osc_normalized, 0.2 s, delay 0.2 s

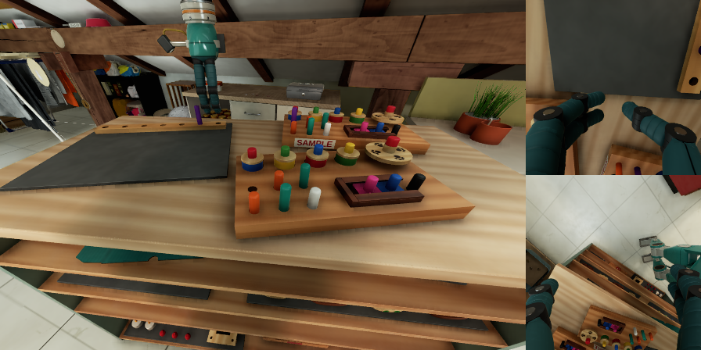R 360 -295 335, 0 1 -100, -98 21 0, 126, tips 0 -75 146, 12 74 147, -12 74 147. L 393 463 122, -1 -1 -100, 62 79 -2, 20, tips 0 19 145, 12 -18 147, -12 -19 146. Base. Head 46 36. Camera 169 63 238, 56 58 -59, 72 -70 0

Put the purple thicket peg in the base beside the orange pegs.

[0.000, 0.000, 0.000, 0.000, 0.000, 0.000, -1.00, 0.000, 0.000, 0.000, 0.000, 0.000, 0.000, 0.000, 0.000, 0.000, 0.066, 0.283, 0.010, 0.003, -0.004, 0.001, 0.68, 0.000, 0.000, 0.000, 0.000, 0.000, 0.000, 0.000, 0.000, 0.000, 0.000, 0.000, 0.000, 0.000, 0.000]
